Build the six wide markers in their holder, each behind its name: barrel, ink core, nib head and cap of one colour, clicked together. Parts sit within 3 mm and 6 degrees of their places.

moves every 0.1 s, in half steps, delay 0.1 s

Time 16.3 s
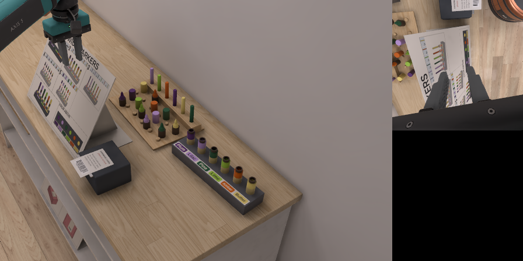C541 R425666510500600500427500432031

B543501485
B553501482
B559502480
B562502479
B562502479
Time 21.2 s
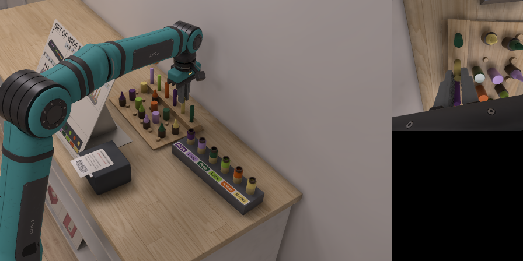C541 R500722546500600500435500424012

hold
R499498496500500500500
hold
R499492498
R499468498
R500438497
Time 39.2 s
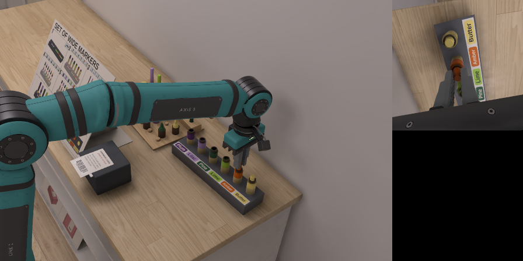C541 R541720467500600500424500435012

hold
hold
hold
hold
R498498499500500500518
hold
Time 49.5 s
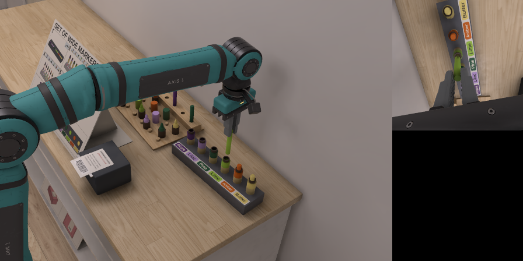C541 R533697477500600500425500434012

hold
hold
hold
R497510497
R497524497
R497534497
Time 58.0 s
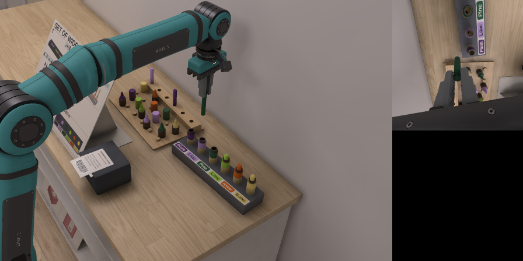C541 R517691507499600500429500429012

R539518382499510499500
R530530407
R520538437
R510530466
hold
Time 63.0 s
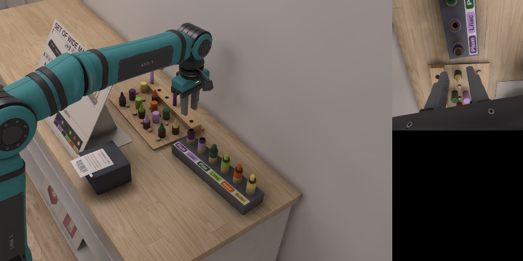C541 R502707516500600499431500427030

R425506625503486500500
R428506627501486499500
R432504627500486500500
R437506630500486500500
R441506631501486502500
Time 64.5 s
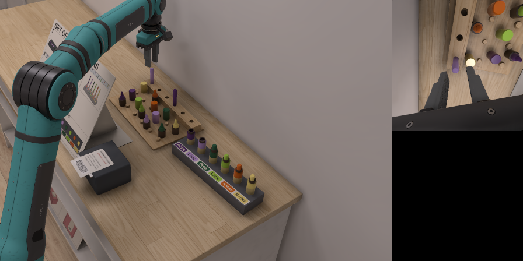C541 R471714588500600499447499415030

hold
R499496498
hold
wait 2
R501496494
hold
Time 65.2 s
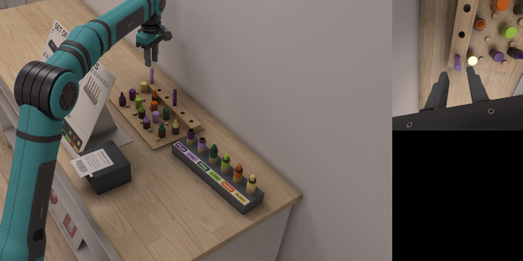C541 R471715589500600500447500415030

hold
hold
hold
R501514497
R501532497
R499544498
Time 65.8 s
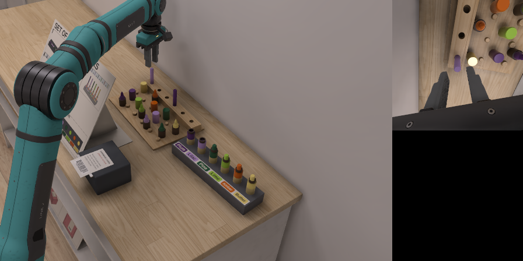C541 R471716588500600500447500415030

R499540498
R499524498
R500510496
R500502496
R500498496502500499480
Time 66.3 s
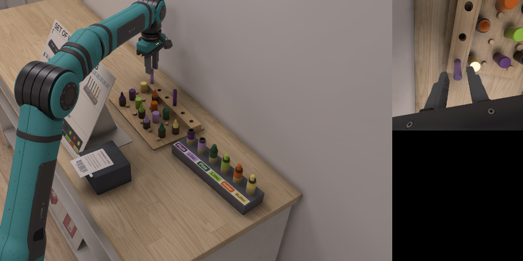C541 R471722588500600500447500415030

hold
R499496498
R499496498500500500497
hold
hold
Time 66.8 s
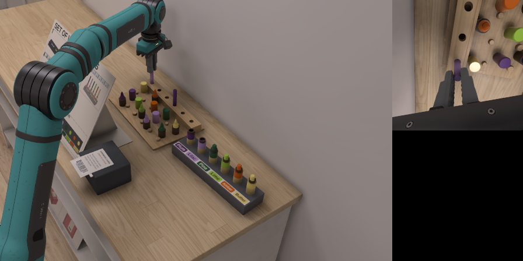C541 R471722588500600500447500415012

hold
R501468497
R501436497
R501398494
R505378485
R514374466
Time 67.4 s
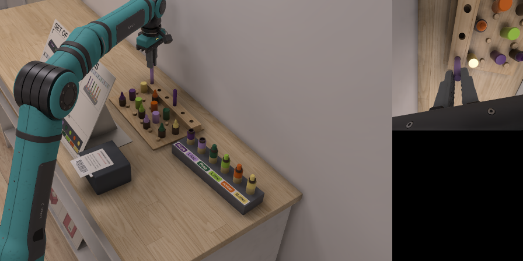C541 R471712588500600500447500415012

R525380442500502500500
R539404415500504500500
R551430396500506500500
R556458379500510500500
R560478374500512500500
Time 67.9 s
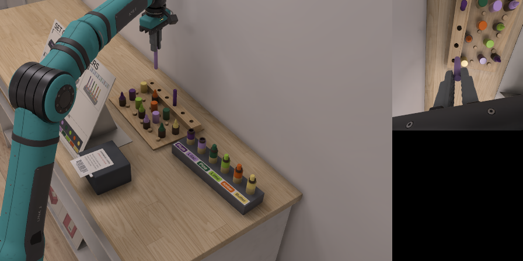C541 R478693575500600500446500416012

R561488371500512500500
R561492370500512500500
R562494370500514500500
R563494369500516500500
R561494370500516500500
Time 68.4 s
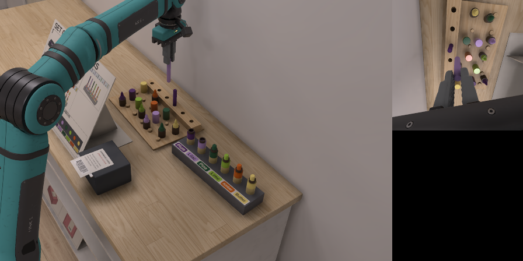C541 R490691549500600501438500421012

R562494370499514498500
R560494370499514498500
R562496371499514499500
R563498370500514500500
R561502370500512500500
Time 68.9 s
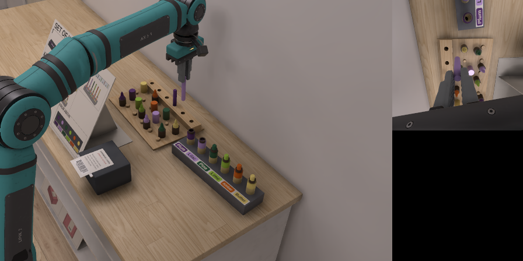C541 R503690524500600500431500428012

R560510373500510500500
R556518379
R545530403499504499500
R533538429
R517528461
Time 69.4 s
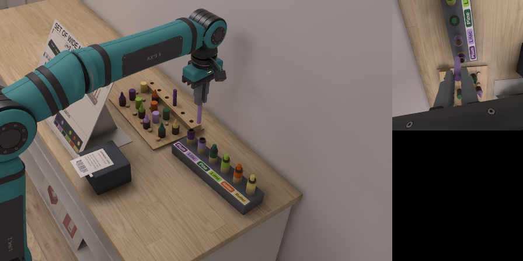C541 R514694500500600501427500432012

R506516481
hold
hold
hold
hold
hold
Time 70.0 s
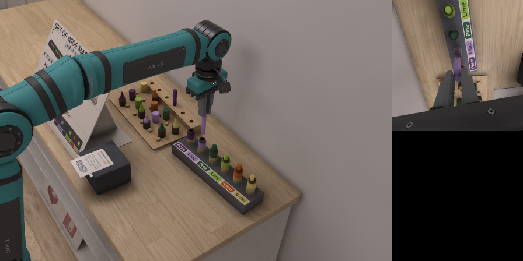C541 R516697497500600500426500432012

R499498501
R499500501
hold
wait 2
R497510497
R497524497
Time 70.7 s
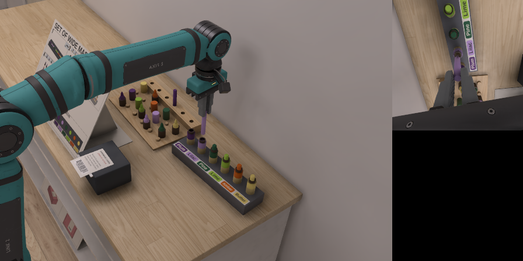C541 R516698497500600500426500432012

R497534497
R497536497
R499540499
R499546499
R499554499
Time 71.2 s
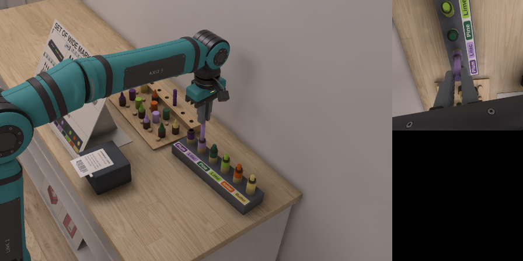C541 R516706497500600500426500432012

R499562499
R499564499
R499562499
R499550499
R497538497
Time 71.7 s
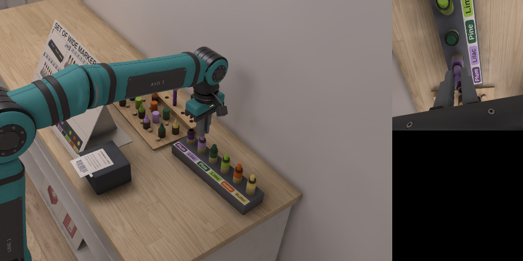C541 R516718497500600500426500432012

R499520499
hold
R499502499
hold
hold
R499500499500500500518
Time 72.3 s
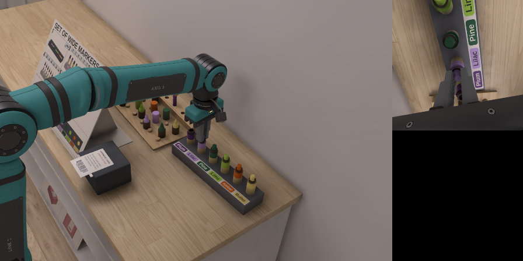C541 R515721497500600500426500432012

hold
hold
hold
hold
hold
hold
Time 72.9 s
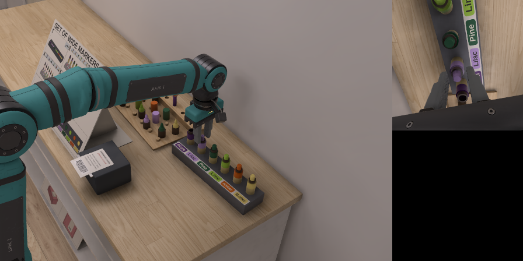C541 R515722497500600500426500432030

R499472499
R499448501
R493434513
R486438533
R473454565500496500500
R463468594500494500500
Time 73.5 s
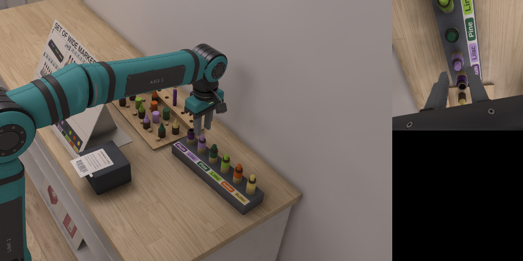C541 R514712500500600500426500432030

R453484615500490500500
R451492624500488500500
R451498628500486500500
R448500627501486501500
R450502627501486501500
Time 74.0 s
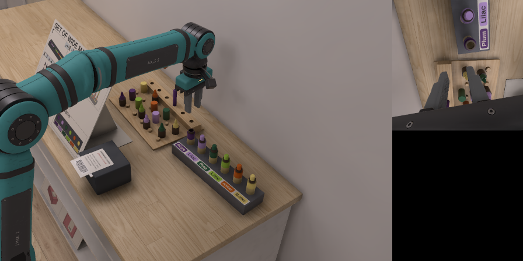C541 R506710523500600500432500427030

R450504627501486501500
R451508626500488500500
R452512620500488500500
R460518600
R470522575
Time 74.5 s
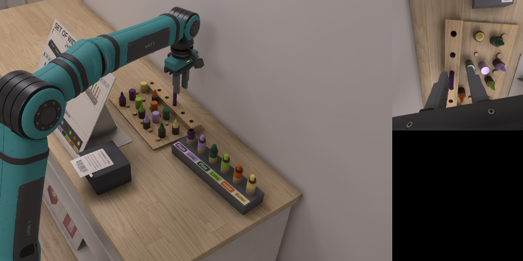C541 R496711549500600499439499421030

R482518542
R492508519503500500500
hold
R499498498
hold
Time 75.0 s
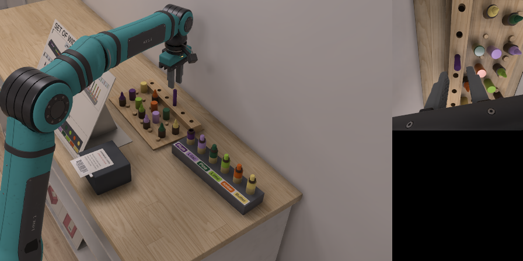C541 R493714557500600500439500421030

hold
hold
R500496497
R502496496
hold
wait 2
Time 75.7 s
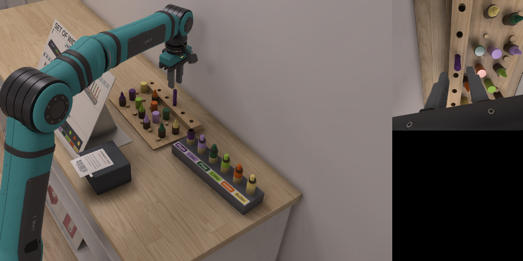C541 R493714556500600500439500421030

hold
R499516496
R499534496
R499546496
R500542497
R500526497
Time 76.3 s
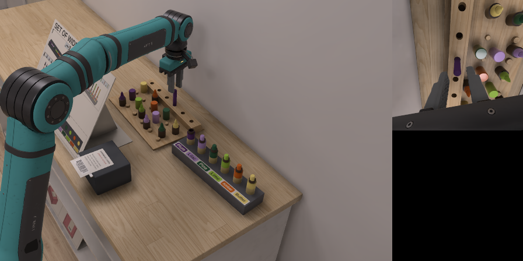C541 R493721556500600500439500421030

hold
hold
R499498498500500500480
hold
hold
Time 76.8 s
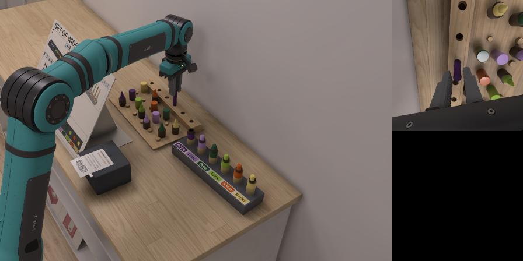C541 R493722556500600500439500421012

hold
hold
R500498497500500500497
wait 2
R500472497
R500442497
R501404494
R500384487
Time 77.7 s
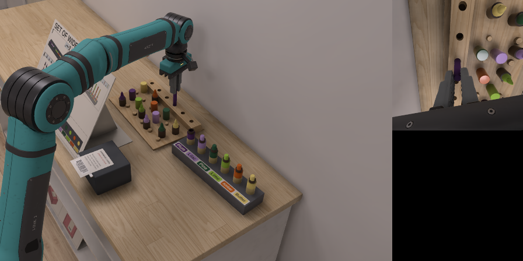C541 R493718556500600500439500421012

R507378470
R514386446500502500500
R522408417500506500500
R528434392500510500500
R532458379500514500500
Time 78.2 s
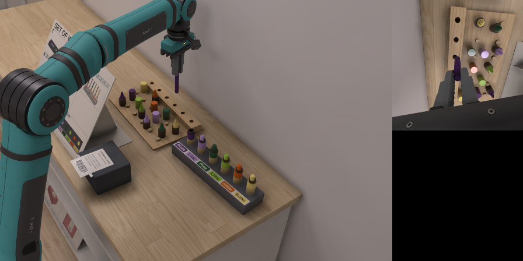C541 R496696548500600500438500422012

R535474372500516500500
R537482370500516500500
R537488369500516500500
R535498373500514500500
R532508380500512500500
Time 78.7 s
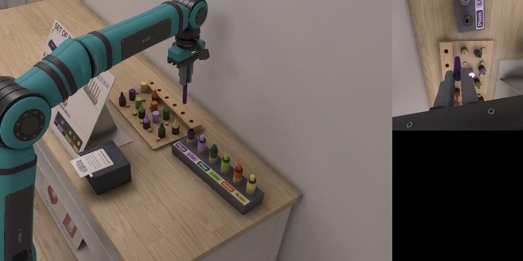C541 R503692522500600500430500429012

R525524407
R518532435
R509528464
R502516483499500499500
hold
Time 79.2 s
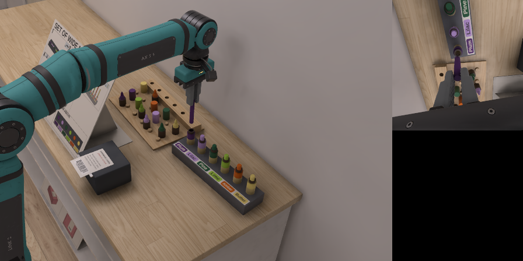C541 R507697507499600500427500432012

hold
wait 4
R497498500
hold
hold
hold
